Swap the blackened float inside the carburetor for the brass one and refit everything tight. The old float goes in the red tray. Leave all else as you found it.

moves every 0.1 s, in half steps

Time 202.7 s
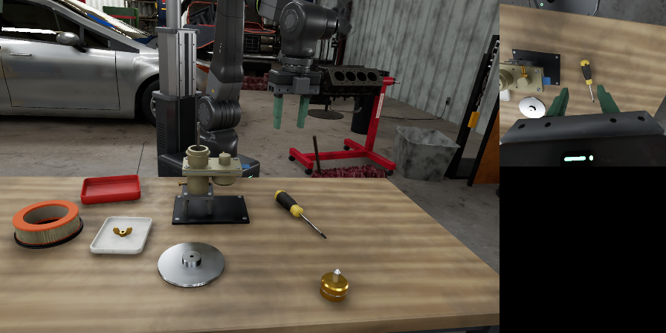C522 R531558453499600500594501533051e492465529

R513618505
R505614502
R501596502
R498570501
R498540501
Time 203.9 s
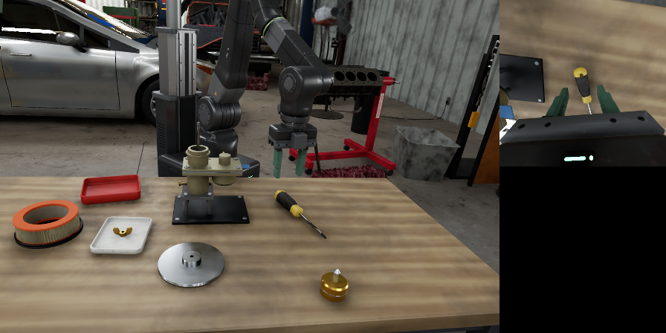C522 R533587453500600500594500533051e502469517

hold
R498500501
hold
hold
R499524503
R497550504
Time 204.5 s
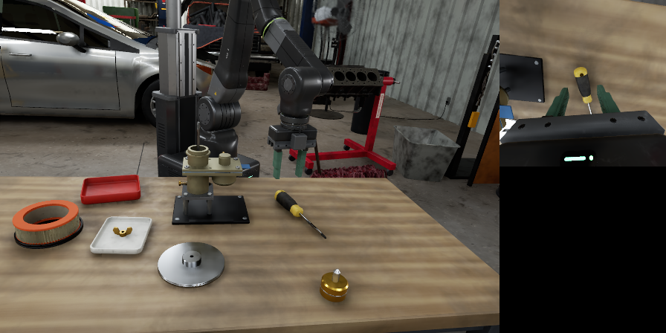C522 R532589453500600500594500533051e503469516

R497570504
R497576504
R499566503
R498548501
R498524501
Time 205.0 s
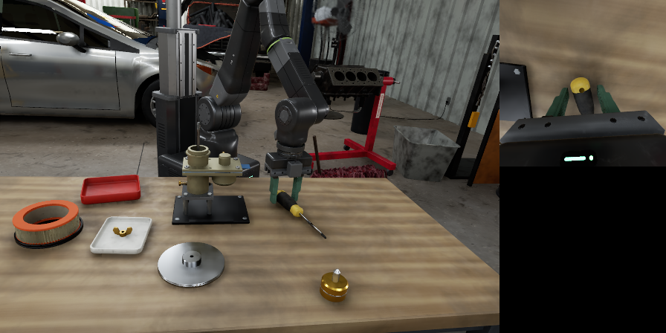C522 R532606454500600501594500533051e511475506

hold
hold
R499498503498500501495
hold
hold
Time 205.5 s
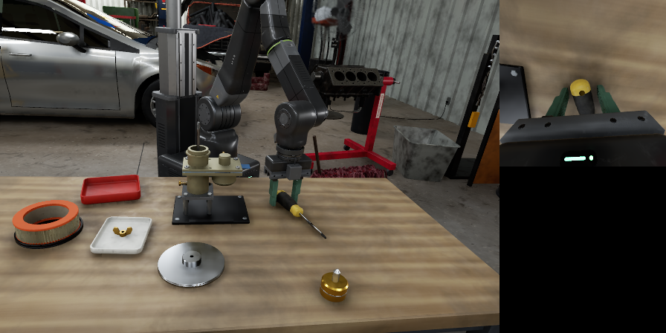C522 R532607454499600500594501533051e511475506

hold
R500500500500500500495
hold
R499498503499500498495
R499498503
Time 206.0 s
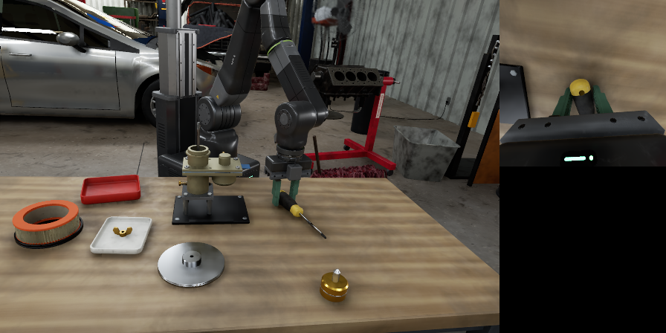C522 R532608453499600500594501533037e511475506

R498498501500500500495
hold
R500500500500500500495
hold
hold
